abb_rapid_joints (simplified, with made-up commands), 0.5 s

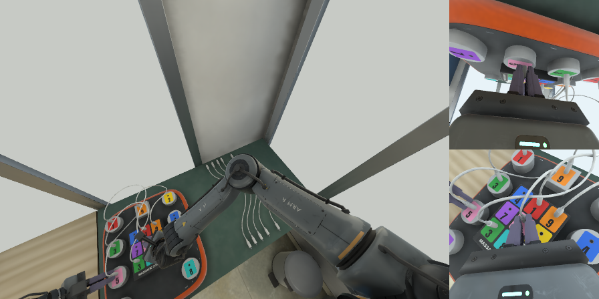R joints 76 -8 -122 88 -20 -43 -61, 412 230 943, 48 53 -70, 74 -68 0, 10. L joints 7 71 -29 91 -63 22 8, 365 382 936, 6 -66 -75, 100 8 1, 10. Torso joints 548. Base. Camera 225 -33 1671, 51 -27 -82, -46 -89 0
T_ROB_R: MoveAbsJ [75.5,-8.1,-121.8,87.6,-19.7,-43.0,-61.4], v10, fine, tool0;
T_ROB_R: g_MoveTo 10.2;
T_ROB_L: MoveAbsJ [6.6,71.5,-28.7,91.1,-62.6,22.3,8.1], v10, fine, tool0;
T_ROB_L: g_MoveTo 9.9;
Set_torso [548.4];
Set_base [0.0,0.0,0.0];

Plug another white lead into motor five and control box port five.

T_ROB_R: MoveAbsJ [74.5,-8.2,-122.4,86.9,-20.5,-42.4,-61.3], v30, fine, tool0;
T_ROB_R: g_MoveTo 0.4;
T_ROB_L: MoveAbsJ [5.4,71.2,-29.1,91.5,-61.1,20.2,8.4], v30, fine, tool0;
T_ROB_L: g_MoveTo 0.2;
Set_torso [545.9];
Set_base [0.1,0.0,0.0];
